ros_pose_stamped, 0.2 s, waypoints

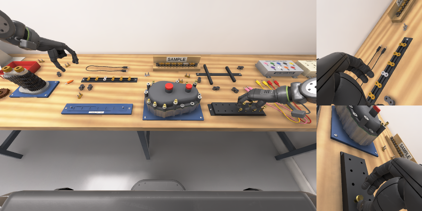R 435 -377 933, 7 10 -99, 59 80 12, 16, tips 12 25 104, 20 54 105, 6 54 105, -8 33 56, -18 33 50. L 543 361 1071, 0 -1 -100, -92 39 0, 46, tips 13 -10 104, 20 -69 105, 5 -68 105, -8 -34 55, -18 -33 50. Base. Head 0 53. Camera 127 0 1350, 60 0 -80, 0 -100 0
right_pose: {position: {x: 0.4349, y: -0.3773, z: 0.9326}, orientation: {x: 0.311, y: 0.948, z: 0.057, w: 0.018}}
right_gripper: {position: 0.0163}
right_thumb: {thumb_x: 0.0123, thumb_y: 0.0250, thumb_z: 0.1042}
right_index: {index_x: 0.0203, index_y: 0.0541, index_z: 0.1048}
right_middle: {middle_x: 0.0057, middle_y: 0.0538, middle_z: 0.1053}
right_ring: {ring_x: -0.0081, ring_y: 0.0334, ring_z: 0.0556}
right_little: {little_x: -0.0177, little_y: 0.0328, little_z: 0.0499}
left_pose: {position: {x: 0.5429, y: 0.3609, z: 1.0715}, orientation: {x: 0.553, y: -0.833, z: 0.002, w: 0.002}}
left_gripper: {position: 0.0461}
left_thumb: {thumb_x: 0.0128, thumb_y: -0.0098, thumb_z: 0.1043}
left_index: {index_x: 0.0203, index_y: -0.0686, index_z: 0.1053}
left_middle: {middle_x: 0.0050, middle_y: -0.0685, middle_z: 0.1051}
left_ring: {ring_x: -0.0080, ring_y: -0.0335, ring_z: 0.0554}
left_little: {little_x: -0.0177, little_y: -0.0325, little_z: 0.0497}
base: {forward: 0.0000, left: 0.0000, turn_left: 0.000}
head: {pan: 0.002, tilt: 0.921}

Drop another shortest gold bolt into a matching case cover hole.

right_pose: {position: {x: 0.4349, y: -0.3774, z: 0.9259}, orientation: {x: 0.311, y: 0.948, z: 0.057, w: 0.018}}
right_gripper: {position: 0.0160}
right_thumb: {thumb_x: 0.0122, thumb_y: 0.0249, thumb_z: 0.1042}
right_middle: {middle_x: 0.0057, middle_y: 0.0539, middle_z: 0.1053}
right_ring: {ring_x: -0.0081, ring_y: 0.0333, ring_z: 0.0556}
right_little: {little_x: -0.0175, little_y: 0.0328, little_z: 0.0500}
left_gripper: {position: 0.0463}
left_thumb: {thumb_x: 0.0124, thumb_y: -0.0096, thumb_z: 0.1042}
left_index: {index_x: 0.0203, index_y: -0.0687, index_z: 0.1053}
left_middle: {middle_x: 0.0049, middle_y: -0.0689, middle_z: 0.1052}
left_ring: {ring_x: -0.0081, ring_y: -0.0335, ring_z: 0.0553}
left_little: {little_x: -0.0176, little_y: -0.0325, little_z: 0.0498}
